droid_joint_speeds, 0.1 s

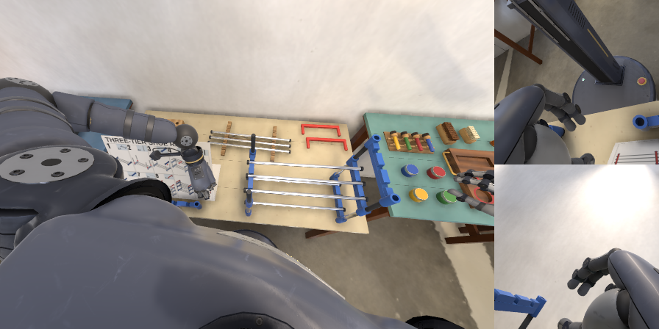R joints 2 61 -6 73 163 -77 -103, 477 -393 394, 40 77 -50, 23 44 87, 36, tips 15 21 124, 24 72 126, 6 72 125, -10 40 66, -21 39 60. L joints 55 73 -101 121 90 -57 -99, 246 273 187, 11 6 -99, 73 67 12, 36, tips 15 -21 124, 24 -72 125, 6 -72 125, -10 -40 66, -21 -39 60. Torso joints 830. Base. Head 25 63. Camera 107 27 821, 41 19 -89, 42 -91 0

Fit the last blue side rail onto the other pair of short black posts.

[0.01, 0.00, -0.01, -0.01, 0.00, -0.01, 0.00, 0.63, 0.000, 0.000, 0.000, 0.000, 0.000, 0.000, 0.000, 0.000, 0.000, 0.000, 0.000, 0.000, 0.000, 0.000, 0.000, -0.33, 0.17, -0.20, -0.31, -0.25, 0.15, -0.88, 0.63, 0.000, 0.000, 0.000, 0.000, 0.000, 0.000, 0.000, 0.000, 0.000, 0.000, 0.000, 0.000, 0.000, 0.000, 0.000, 0.000, 0.000, 0.000, 0.00, 0.00, 0.00]
